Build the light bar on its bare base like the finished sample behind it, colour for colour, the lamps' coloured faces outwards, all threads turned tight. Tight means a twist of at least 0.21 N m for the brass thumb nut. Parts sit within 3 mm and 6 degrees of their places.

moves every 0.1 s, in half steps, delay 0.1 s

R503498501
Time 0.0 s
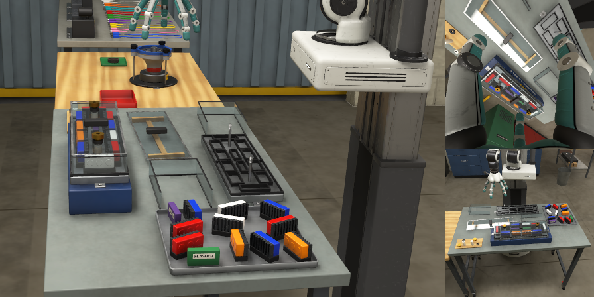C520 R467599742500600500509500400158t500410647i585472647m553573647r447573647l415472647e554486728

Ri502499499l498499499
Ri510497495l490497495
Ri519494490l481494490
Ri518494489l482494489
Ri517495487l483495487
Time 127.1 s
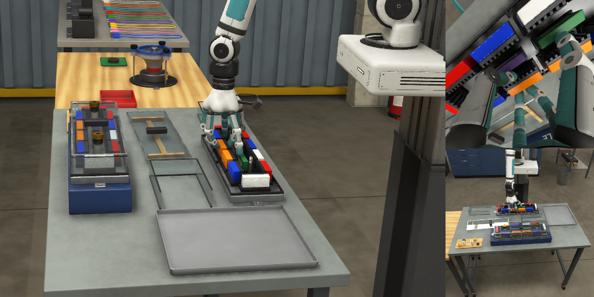C520 R507669718501600493402500480023t500478647i589471645m511515646r489515646l410471645e545511721

hold
Rt500513493m498491496r502492496
R503498501t500503498m500498499r500498499
Rt500499500m501500500r499500500
R501498502m501500500r499500500
Rt500499500m501500500r499500500
Rm501501500r499501500
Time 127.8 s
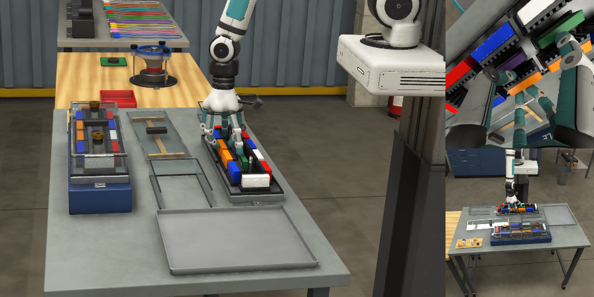C520 R507668718501600493402500480027t500476647i589471645m512516647r488516646l410471645e545511721

Rt500497500i502500499m503503500r497503500l498500499
R500496500t500496500i510497495m504505500r496505500l490497494
R500484500t500496499i513496492l487496492
R502468504t500499499i513496492m501502500r499502500l487496492
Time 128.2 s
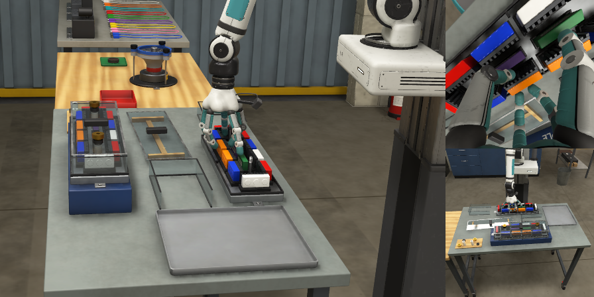C520 R507668718502600493402500480035t500473647i595469642m515520646r485519646l405469642e545511721

R501458519500502500500t500497500i511496493m502503500r498503500l489496493
R500456537t500494500i508497494m504505500r496506500l491497493
R500462556497504499500t500491500i507498494m505508500r495508500l493498494
R502468571t500490500i504499496m506509500r494509500
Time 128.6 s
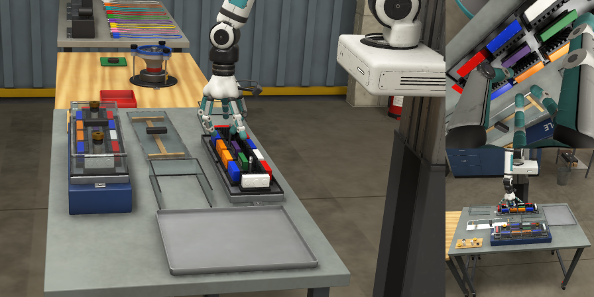C520 R507660723501600493402500481045t500468646i608465633m518524646r482524646l391465633e550506723

R499476581497504499500t500490500i502499498m507510500r493509500l497499497
R499482585497506499500t500490500i502499498m507510500r493510500
R500488587497506499500t500489500m507510500r493510500
R502492586497504499500t500489500m507509500r493510500
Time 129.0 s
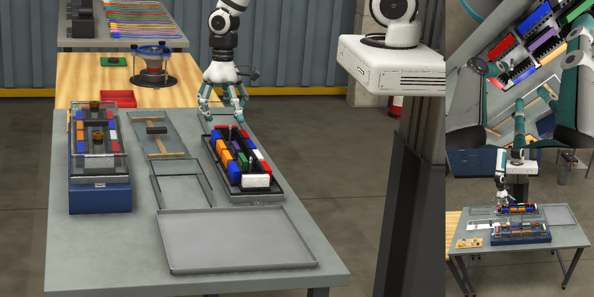C520 R506655740502599490401500485072t500455647i608465634m526535647r474535646l388464629e554504733

R501496584t500489500m507509500r493509500
R500496582498502501500t500489500m507509500r493509500
R499496579498504501500t500489500m507510500r493509500
R502498575t500489500i504499497m507510500r493510500
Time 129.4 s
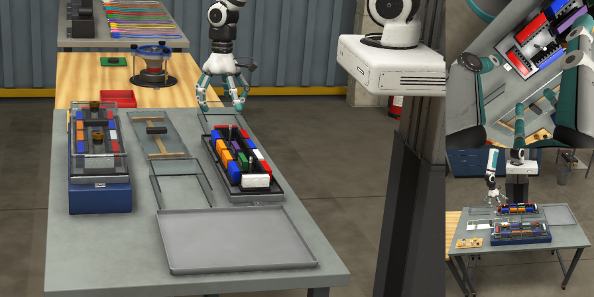C520 R506654758502599488401500487100t500441647i608465634m534546647r466546646l387464629e555506743

R501500574499502498500t500489500m507509500r493510500
R500500572t500489500m507509500r493510500
R501500569497500499500t500489500i503499497m507509500r494509500
R502498566t500491500m506509500r494509500
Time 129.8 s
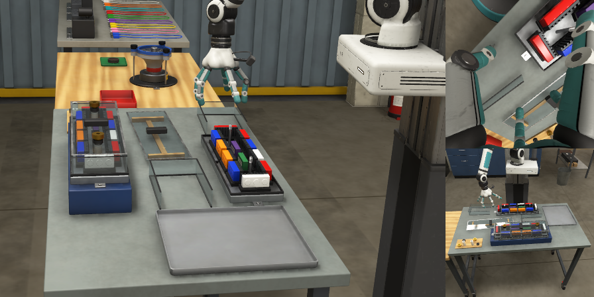C520 R506654774502599486401501489130t500426647i611464631m543558647r457559647l387464629e556509751

R501500563498500501500t500492500m505508500r495507500
R500502561
R502504560498498501500
R501504558
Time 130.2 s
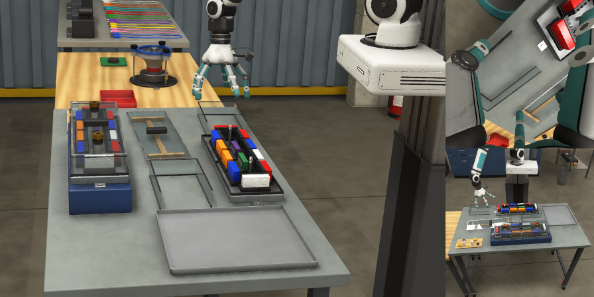C520 R505655788502599484401501488150t500417647i613463629m549567647r452567647l387464629e556513759

R500506552
R500506546500498500500
R502506540
R501508539
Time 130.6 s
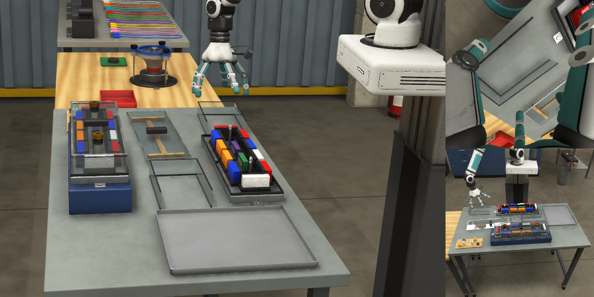C520 R505656799503599483401500486151t500416647i613463629m549568647r451567647l387464629e556518765

R501508534498500501500
R502510530498498501500
R501512523
R503514516
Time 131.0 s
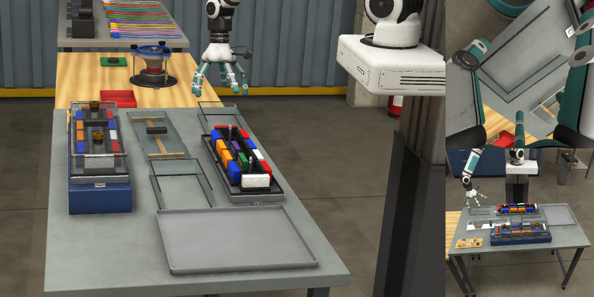C520 R505659807503598482401500486151t500416647i613463629m549568647r451567647l387464629e556523770

R500512515500500500500
R502512514
R502510510
R502508504
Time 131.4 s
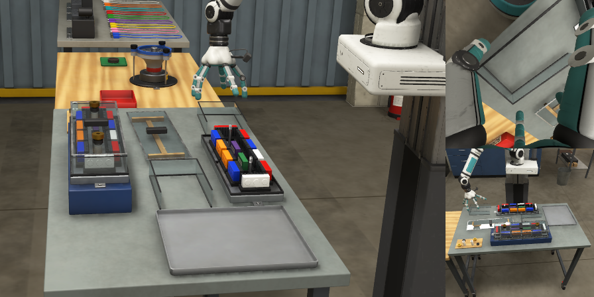C520 R505662810503598482401500486151t500416647i613463629m549568647r451567647l387464629e555527772

R503508501
R502508499
R502508499
R502506499
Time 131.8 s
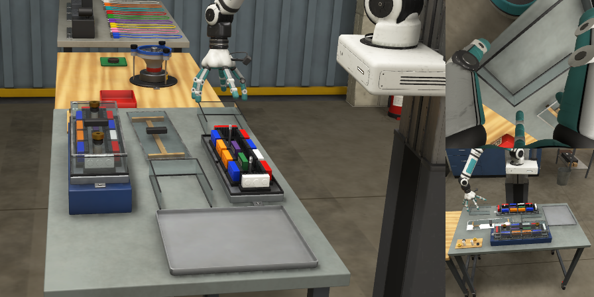C520 R505664811503598482401500486151t500416647i613463629m549568647r451567647l387464629e554529773

R502502499
hold
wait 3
R502498495
hold
